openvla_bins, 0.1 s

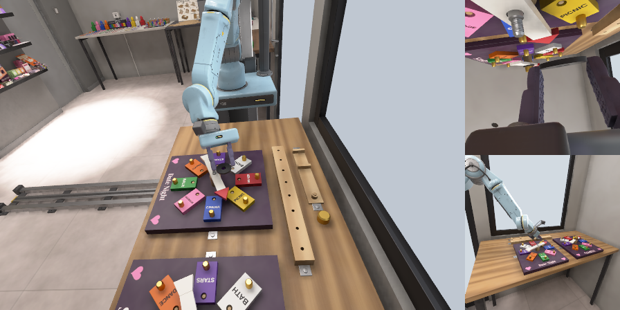R -45 28 582, 23 96 -15, 97 -21 11, 40. Base. Camera 471, -10 -78 -62

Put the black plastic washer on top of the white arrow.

122 129 134 128 126 127 133 128 128 128
